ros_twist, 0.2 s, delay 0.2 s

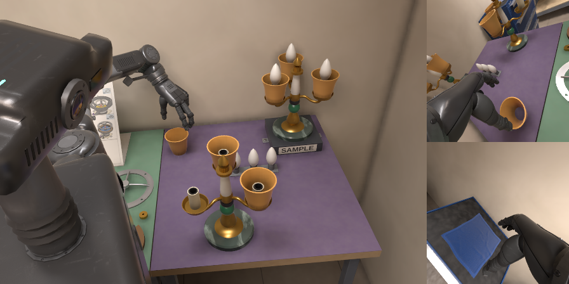R 338 -517 511, 1 0 -100, 100 0 1, 96, tips 15 -12 123, 21 106 124, 4 106 125, -13 107 122, -28 104 102. L 277 649 145, 0 -1 -100, -52 85 -1, 94, tips 15 8 124, 24 -101 125, 6 -101 125, -10 -40 66, -21 -39 59. Base. Camera 91 -308 811, 24 74 -62, 93 -37 -8

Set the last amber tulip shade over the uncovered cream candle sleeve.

right_twist: {linear: {x: 0.000, y: 0.000, z: 0.000}, angular: {x: 0.00, y: 0.00, z: 0.00}}
right_gripper: {position: 0.096}
right_thumb: {thumb_x: 0.000, thumb_y: 0.000, thumb_z: 0.000}
right_index: {index_x: 0.000, index_y: 0.000, index_z: 0.000}
right_middle: {middle_x: 0.000, middle_y: 0.000, middle_z: 0.000}
right_ring: {ring_x: 0.000, ring_y: 0.000, ring_z: 0.000}
right_little: {little_x: 0.000, little_y: 0.000, little_z: 0.000}
left_twist: {linear: {x: -0.001, y: 0.010, z: -0.023}, angular: {x: 0.02, y: 0.01, z: -0.02}}
left_gripper: {position: 0.094}
left_thumb: {thumb_x: 0.000, thumb_y: 0.000, thumb_z: 0.000}
left_index: {index_x: 0.000, index_y: 0.000, index_z: 0.000}
left_middle: {middle_x: 0.000, middle_y: 0.000, middle_z: 0.000}
left_ring: {ring_x: 0.000, ring_y: 0.000, ring_z: 0.000}
left_little: {little_x: 0.000, little_y: 0.000, little_z: 0.000}
cmd_vel: {linear: {x: 0.000, y: 0.000}, angular: {z: 0.00}}
